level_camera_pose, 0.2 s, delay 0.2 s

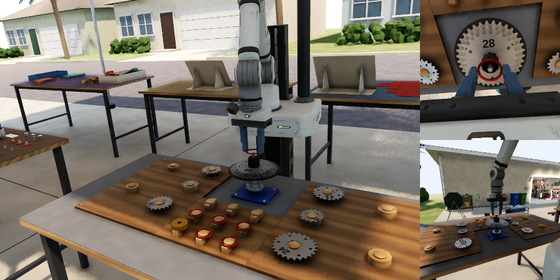R 98 367 984, 1 100 0, -82 1 57, 42. Base. Camera 514, -3 32 95, 100 9 0
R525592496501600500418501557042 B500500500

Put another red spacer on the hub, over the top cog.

R525596496501600500418501557032
